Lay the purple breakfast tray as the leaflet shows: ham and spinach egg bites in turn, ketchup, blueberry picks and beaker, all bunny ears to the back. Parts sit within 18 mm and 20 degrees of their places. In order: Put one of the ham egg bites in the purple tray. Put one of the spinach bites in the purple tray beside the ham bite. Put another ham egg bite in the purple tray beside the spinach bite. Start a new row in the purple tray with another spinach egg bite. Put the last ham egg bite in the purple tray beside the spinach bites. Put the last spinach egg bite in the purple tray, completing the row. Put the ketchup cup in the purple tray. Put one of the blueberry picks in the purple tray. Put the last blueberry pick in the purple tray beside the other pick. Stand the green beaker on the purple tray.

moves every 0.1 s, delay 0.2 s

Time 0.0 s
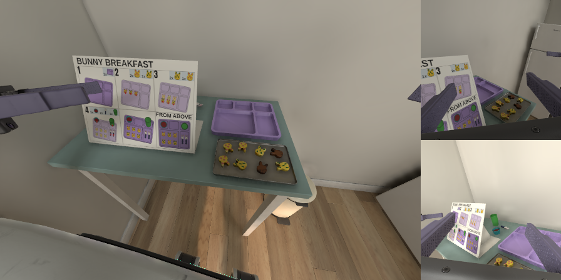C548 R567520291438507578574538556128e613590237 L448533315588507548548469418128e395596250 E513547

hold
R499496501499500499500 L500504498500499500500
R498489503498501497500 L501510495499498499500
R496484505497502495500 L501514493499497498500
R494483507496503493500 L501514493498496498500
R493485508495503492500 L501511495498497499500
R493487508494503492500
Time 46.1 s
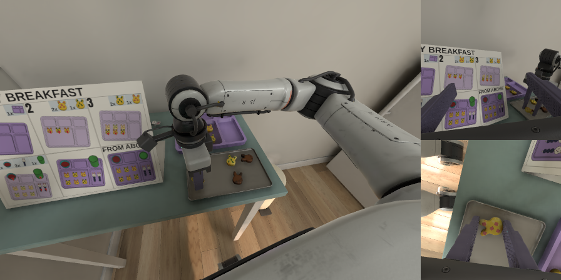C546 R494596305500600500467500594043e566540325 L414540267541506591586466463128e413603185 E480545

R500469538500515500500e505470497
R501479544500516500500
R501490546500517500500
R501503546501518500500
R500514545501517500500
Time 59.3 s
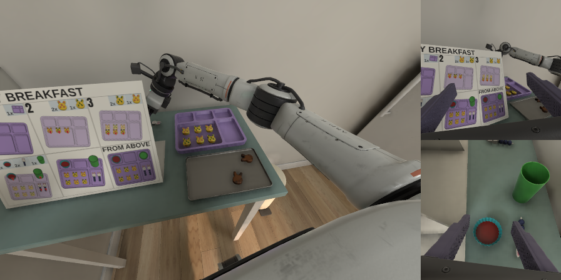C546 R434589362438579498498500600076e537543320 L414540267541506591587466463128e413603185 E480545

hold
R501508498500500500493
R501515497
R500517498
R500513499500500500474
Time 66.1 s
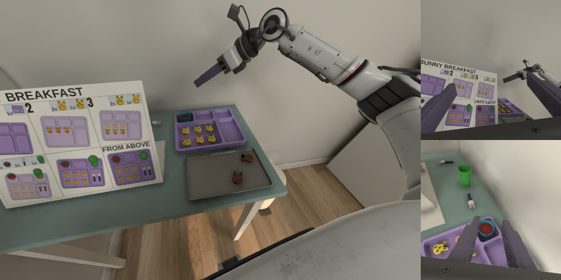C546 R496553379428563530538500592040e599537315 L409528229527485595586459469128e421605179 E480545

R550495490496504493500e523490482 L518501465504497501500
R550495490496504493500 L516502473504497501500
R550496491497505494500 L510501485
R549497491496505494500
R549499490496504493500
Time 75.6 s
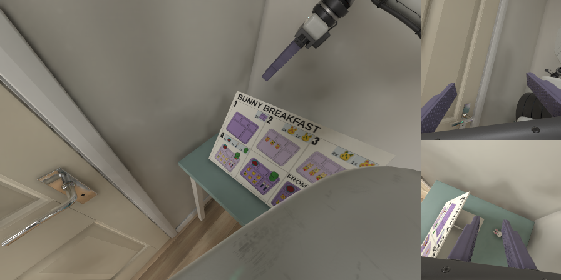C548 R543549376454587520541500591040e616521308 L426527191500476597593463491128e443606162 E468547

E444507
hold
hold
hold
hold
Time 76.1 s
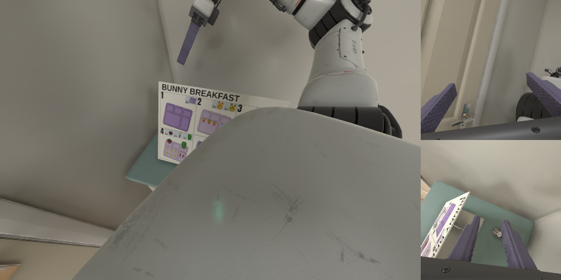C551 R478548380450587499498500600040e573520349 L450526162459476588588463531128e478605143 E443550

hold
hold
R500506502500497498490
R501513505500494497500e493500503
R501521507501490495500e490502505
R501527509501487494500e486501506
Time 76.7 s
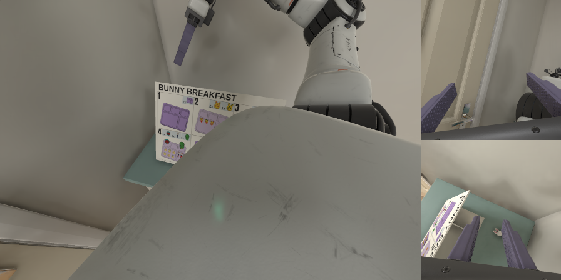C551 R476550380452587497494500600040e571519350 L451526161458476587587463532128e479605143 E442550

R501531510501486493500e484501506
R501533510502486492500e481502507
R501534510503485492500e481500506
R502534511503485493500e481497505
R502534511503485493500e480499505
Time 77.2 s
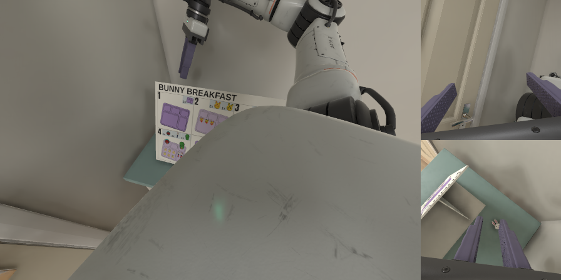C551 R477566385465593488469501595030e563520353 L451526161458476587587463532128e479605143 E442550

R501535511504485493500e481505505
R501536511505485493500
R501536510505485494500
R501536510505485494500
R501536511506486494500
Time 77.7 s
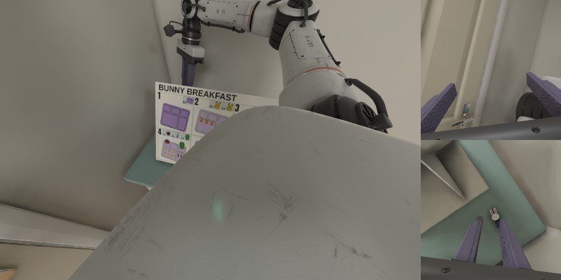C551 R478586391482598487443500582030e552521356 L451526161458476587587463532128e479605143 E442550

R502537511506486494500
R501537511506485495500
R501535510506486496500
R501532509506487496500
R501525507505490497500
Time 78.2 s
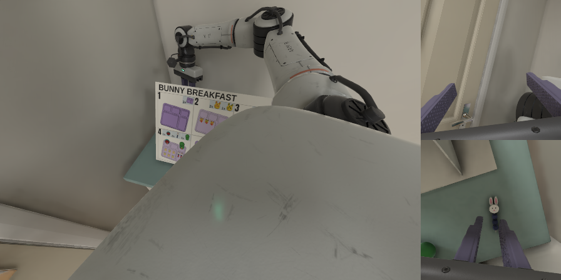C551 R478606397496600494422500563030e542525357 L451526161458476587587463532128e479605143 E442550

R501518505503494498500
R501509503502497499500
hold
hold
hold
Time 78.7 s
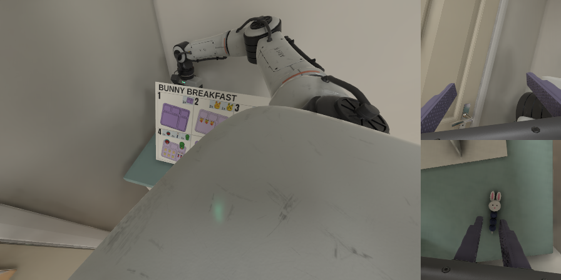C551 R479617400501600500414500551030e537529358 L451526161458476587587463532128e479605143 E442550

hold
R498510501500496500500
R496519502500493500500
R497519501500495500500
R499514500500498501482
R500509500500500501500
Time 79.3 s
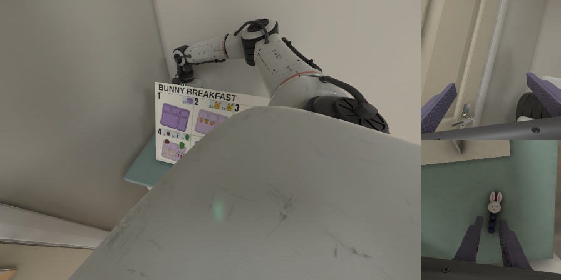C551 R478621400501600500412500547030e535531358 L451526161458476587587463532128e479605143 E442550

R500506501
hold
hold
hold
hold
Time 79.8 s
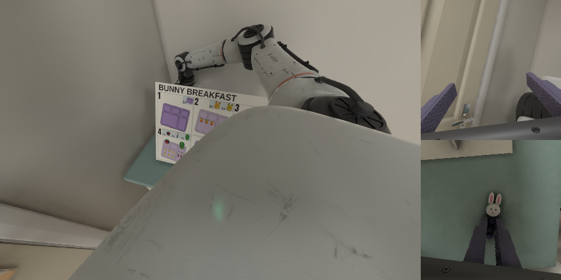C551 R478625400500600500411500546014e535533358 L451526161458476587587463532128e479605143 E442550

hold
R500491500
R500480499
R502469496499503500500
R504464492497507501500
R508466489496510502500
R510471485495513503500
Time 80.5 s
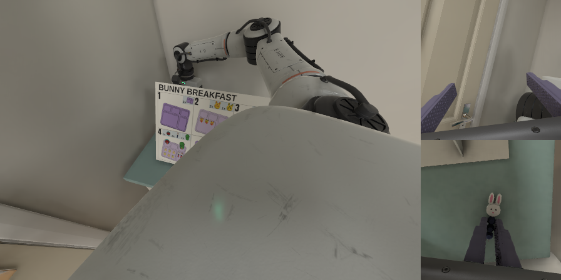C551 R478615399499600499413500549014e537530358 L451526161458476587587463532128e479605143 E442550

R511472483494515504500
R511471482494516504500
R511471481495516504500
R511473481495516505500
R511474482495516505500
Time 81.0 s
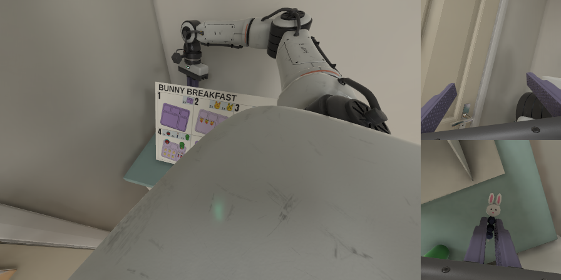C551 R484598390491599491429500570014e552526357 L451526161458476587587463532128e479605143 E442550

R511475482495516505500
R511476482496516506500
R512478482496516506500
R511480483496515506500
R509482485497513505500
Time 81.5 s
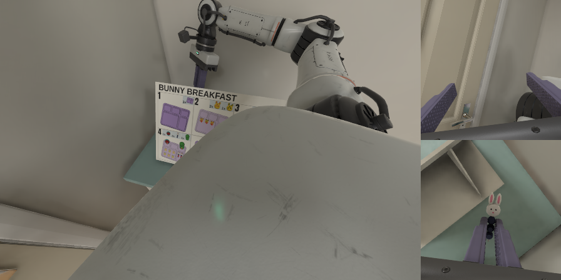C551 R490584380477597489454499589014e569530352 L451526161458476587587463532128e479605143 E442550

R507487488498510504500
R505492491498507502500
R502496496499504501500
R500499499
R500500500
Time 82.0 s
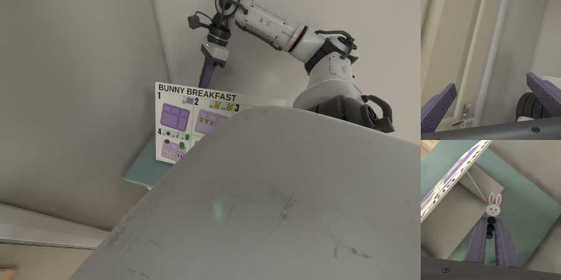C551 R494577374467594491473500596014e579537348 L451526161458476587587463532128e479605143 E442550

hold
B500500499
B499500494
B498500483
B498500471
R501500500 B497500459
R501500500 L499500501 B496500449
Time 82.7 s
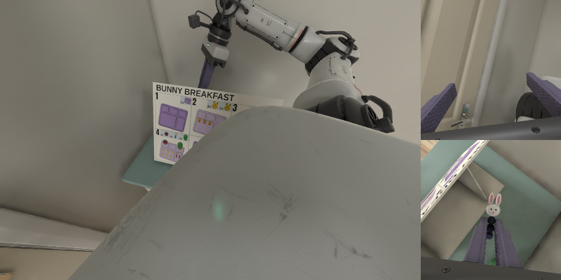C551 R494577374467594491473500596014e580537347 L451526161458476587587463532128e479605143 E442550

B496500441
R501500500 B495501434
B495501429
R501500500 B494500426
B494500425
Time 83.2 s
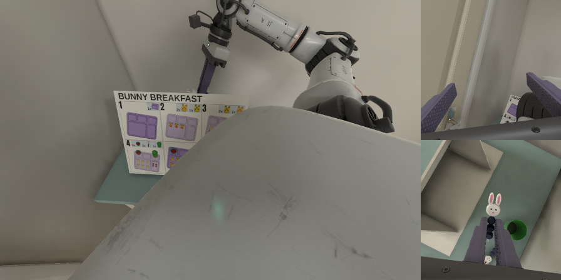C551 R494577374467594491473500596014e580537347 L451526161458476587587463532128e479605143 E442550

B495500425
B495501428
B495501433
B495500440
B496500449
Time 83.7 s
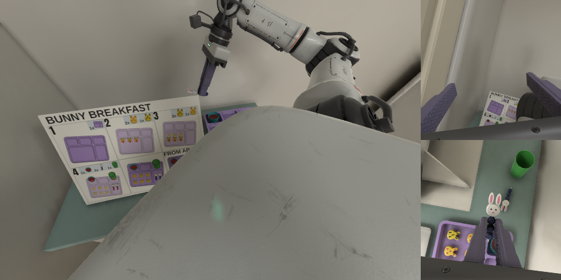C551 R495577374467594491473500596014e580537347 L451526161458476588588463532128e479605143 E442550

R499500500 B497500458
B498500469
B499500481
R499500500 B500500492
R498500500 L500500499
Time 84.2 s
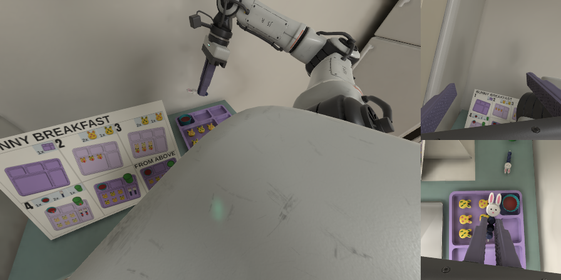C551 R494577374467594491473500596014e580537347 L451526161458476587588463532128e479605143 E442550

hold
L501500500
hold
hold
hold
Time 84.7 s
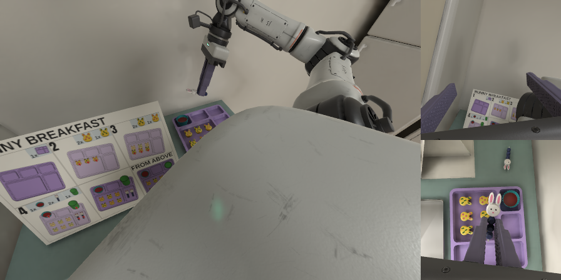C551 R494577374467594491473500596014e580537347 L451526161458476587587463532128e479605143 E442550

R502497500500504499500
R505495500500508498500
R508495500501512497500
R511497500501515496500
R512500499500517496500
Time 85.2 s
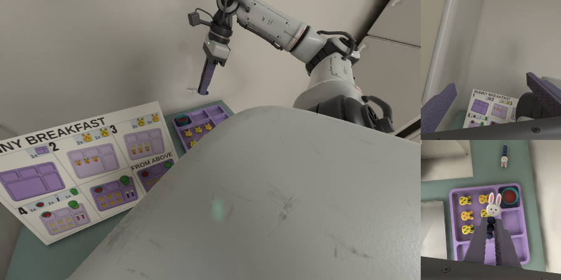C551 R496575374469595494481500598014e580537347 L451526161458476587587463532128e479605143 E442550

R513503499500518495500
R513506500500519495500
R512507500499518495500
R512510500498518495500
R513513500498519495500
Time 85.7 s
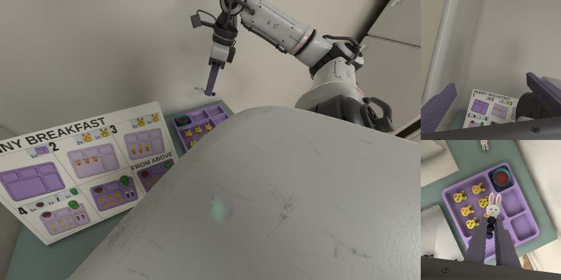C551 R502576373476597504515500599014e583539345 L451526161458476587587463532128e479605143 E442550

R513517499499519496500
R512519499499518496500
R512522500498518496500
R512524500497518496500
R513527499497518496500e504507496
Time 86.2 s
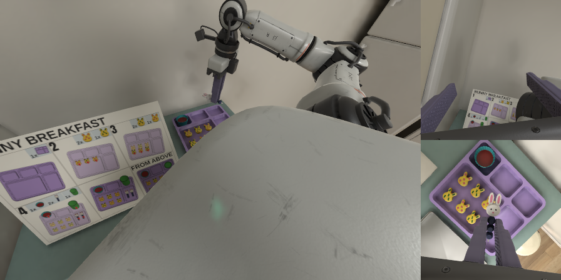C551 R509585373487599508549500587014e585540344 L451526161458476587587463532128e479605143 E442550

R513530500497519496500
R512532500497519497500
R512535499497518497500
R512535500497517498500
R511534500497516498500
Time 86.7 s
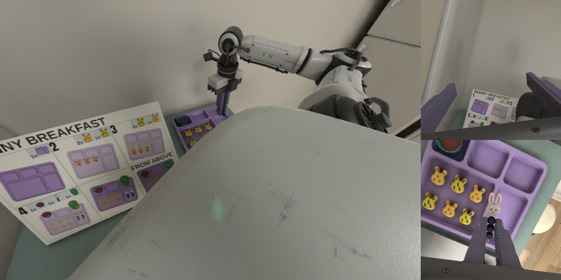C551 R516602373496600505577500564014e587543342 L451526161458476587587463532128e479605143 E442550

R509529500497512498500
R505521500498508499500
R503511500
R501503500500501500500
hold
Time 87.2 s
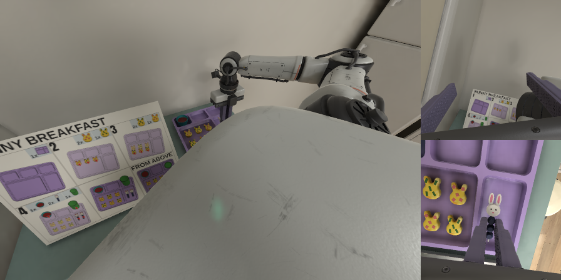C551 R521617373500600500589500545014e588542341 L451526161458476587587463532128e479605143 E442550

hold
R500511500e500502500
R500522499500500500505e499501501
R500518500
R500509500
hold
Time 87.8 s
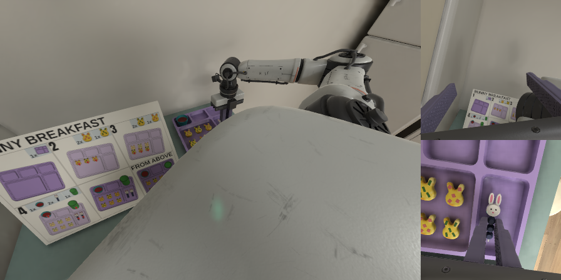C551 R521622373500600500590500544014e588542342 L451526161458476587587463532128e479605143 E442550

hold
hold
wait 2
R500489500
R498479500
R490474499500503500500
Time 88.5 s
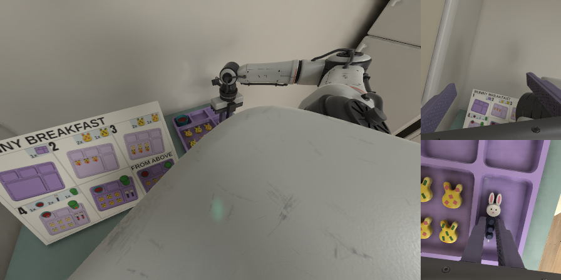C551 R521624373500600500590500544019e587542342 L451526161458476587587463532128e479605143 E442550

R481475498500507500511
R470482498500511500500
R461489497500515500500
R455494497500517500500
R453496497500518500500
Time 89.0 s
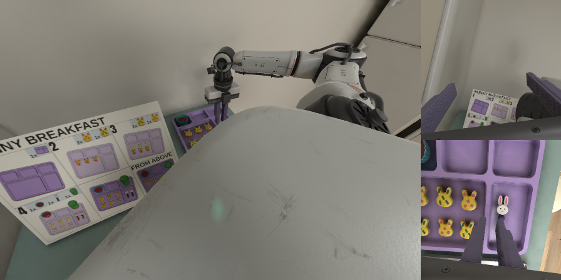C551 R513612372500600500594500535019e583539345 L451526161458476587587463532128e479605143 E442550

R453497497500518500500
R452497497500518500500e454483514
R452498496500518501500e455482510
R452499497500518501500e454488507
R453501497500518500500e454492504
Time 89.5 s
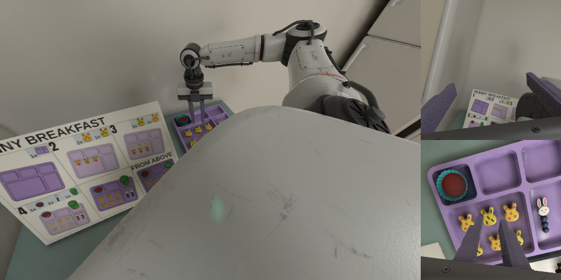C551 R487610370501600500600499502030e559530356 L451526161458476587587463532128e479605143 E442550

R453503497500518501500e453493501
R453504497501518501500e454497498
R453505497501518501500e453500495
R453506496500518501500
R453507497500518500500
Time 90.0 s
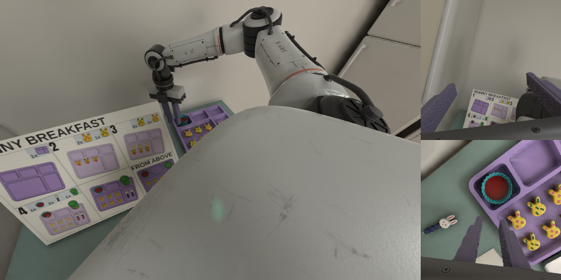C551 R461611369501600500595500467030e532525357 L451526161458476587587463532128e479605143 E442550

R455508497500517500500
R460508497501515501500
R470507498501512501500
R479506499500511501500
R489504500500519501500
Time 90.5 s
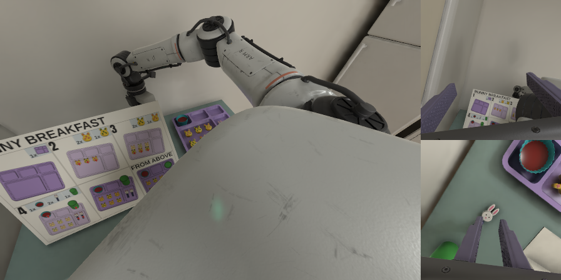C551 R436615366501600500579499438030e506529350 L451525161458476587587463532128e479605143 E442550

R497501501501529500500
R500500501501534500500
R500499500500532500500
R500500500500520500500
R500500500
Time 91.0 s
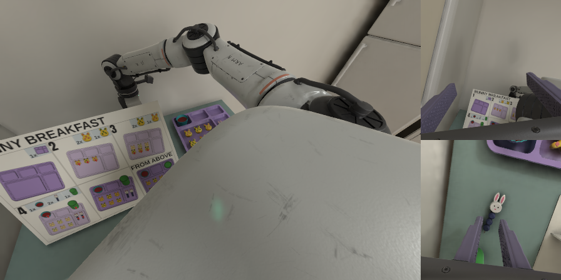C551 R430616366500600500545500411030e500530347 L451525161458476587587463532128e479605143 E442550

hold
hold
R500510500
R500519500
R500519500500499500500
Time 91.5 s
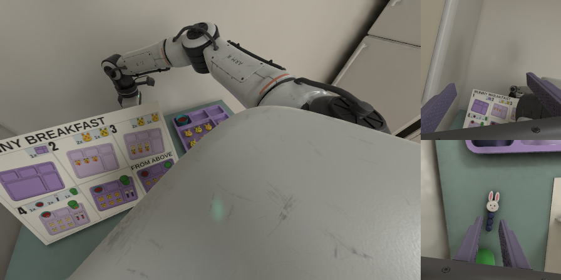C551 R430616366500600500529500404030e500530347 L451525161458476587587463532128e479605143 E442550

R501514500500499500482
R500510500
R500506500
R500502500
hold
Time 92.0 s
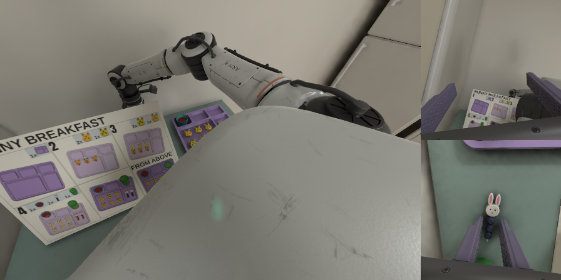C551 R430625366500600500530500404030e499535346 L451525161458476587587463532128e479605143 E442550

hold
hold
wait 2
R500490500
R501479500
R507473500500497500500
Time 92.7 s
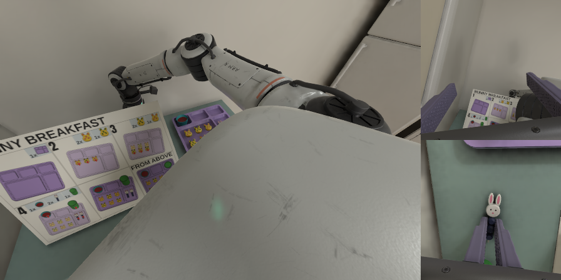C551 R430625366501600500530500404014e499535346 L451525161458476587587463532128e479605143 E442550

R514475501500493500500
R522483502500489500500
R529491503500485500500
R533495504499483500500
R534496504499482500500
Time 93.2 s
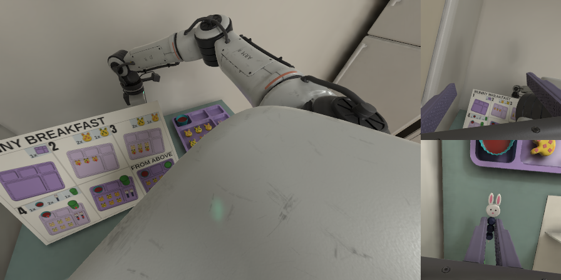C551 R438613367500600501542501409014e507527350 L451525161458476587587463532128e479605143 E442550

R534497504500482499500e533493508
R534497503500483499500
R535497503500483500500
R536498503500482500500
R535498504500482499500
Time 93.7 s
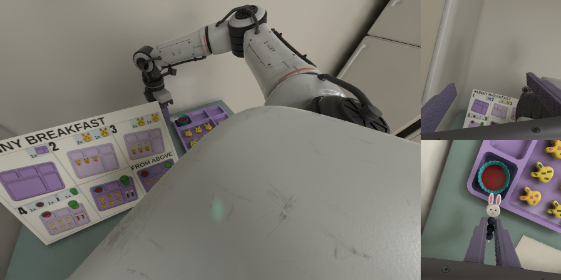C551 R457611369500600500570500428014e526524356 L451526161458476587587463532128e479605143 E442550

R534499504499482499500
R534500503499483499500
R535500503500483499500
R535500504500482500500
R535501504500482500500
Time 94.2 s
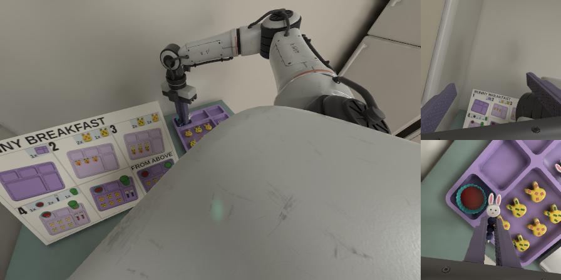C551 R474611371500600500588500453014e546526357 L451526161458476587587463532128e479605143 E442550

R535502503500482500500
R535503504500483499500
R534504504500483499500
R534504503500482499500
R535504503500482500500
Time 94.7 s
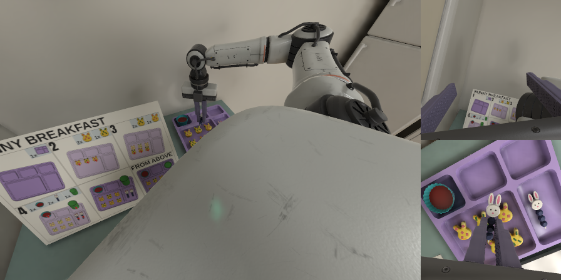C551 R495612373500600500599500489014e565532354 L451526161458476587587463532128e479605143 E442550

R535504504500482500500
R535505504500482499500
R534506503500482499500
R532507503500484500500e522513483
R530507503500485500500e518515484
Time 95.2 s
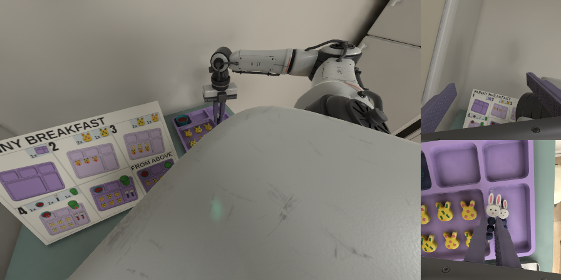C551 R515614375500600500597500523014e582539346 L451526161458476587587463532128e479605143 E442550

R523505502500488499500
R516504502500492499500
R508503501500496500500
R502501500500499500500
hold
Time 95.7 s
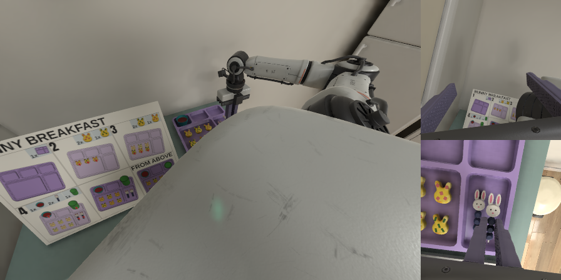C551 R527617376500600500590500544014e591545338 L451526161458476587587463532128e479605143 E442550

hold
R500512500
R500522500500500500505
R500518500
R500509500
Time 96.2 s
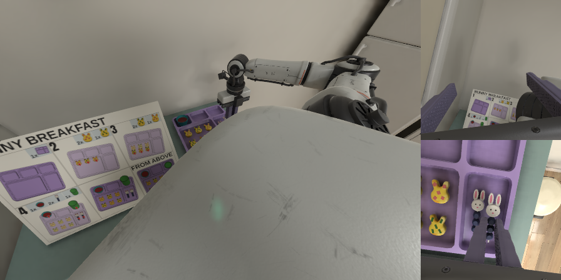C551 R527621376500600500589500545014e592545338 L451526161458476587587463532128e479605143 E442550

hold
hold
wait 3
R500489500
R498478500
R490473499501497501500
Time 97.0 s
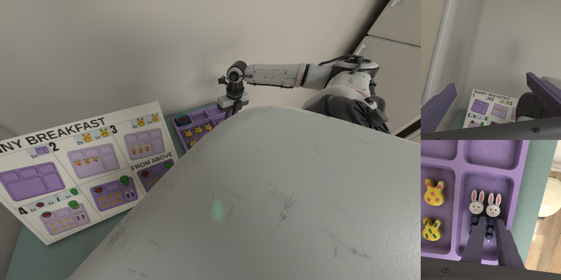C551 R528625376500600500590500545019e591544338 L451526161458476587587463532128e479605143 E442550

R479473497503493501540
R466479495504490502540
R455486494505487504540
R449489493506485505540
R448490493507485505540
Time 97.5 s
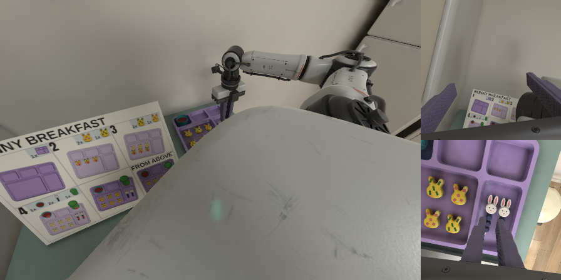C551 R518612375498600504585500553019e588542341 L451526161458476587587463532128e479605143 E442550

R447490493506484506524
R446491493505484506500
R446493493505484507500
R446494493505484507500e470484511
R447494493505485508500
